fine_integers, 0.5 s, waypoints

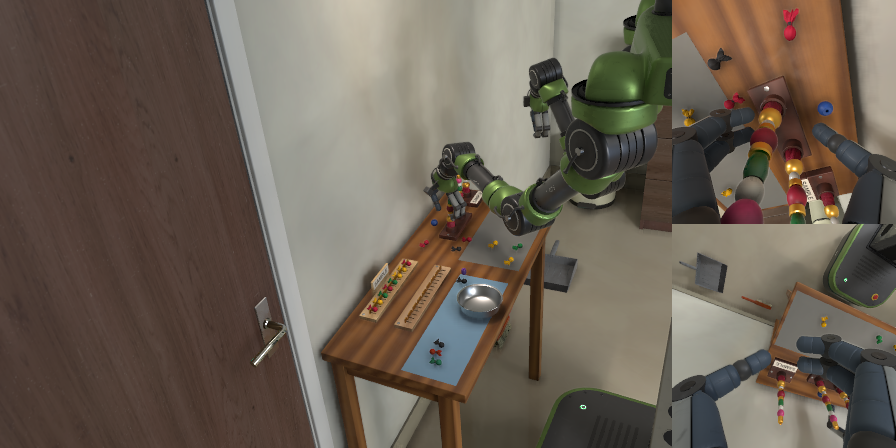R 421 -490 1028, 0 1 -100, -50 86 1, 25, tips 0 -21 129, 12 20 131, -12 20 130. L 610 -185 873, -1 -1 -100, 92 -40 0, 60, tips 0 39 137, 12 -38 138, -12 -38 138. Base. Camera -116 1335 1880, 52 -68 -51, -83 -53 -15
42143,-48980,102786,-8163,30317,120,2450,0,-2139,12928,1152,2045,13064,-1151,1997,13021,61037,-18462,87320,26199,17248,-248,5985,0,3897,13749,1152,-3816,13824,-1151,-3779,13837,0,0,0

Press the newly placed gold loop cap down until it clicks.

42242,-49011,102800,-8164,30322,125,2449,0,-2120,13009,1151,2008,13141,-1151,1985,13004,60930,-18491,89429,26176,17254,-74,5965,0,3892,13755,1151,-3828,13831,-1152,-3770,13757,-17,11,1
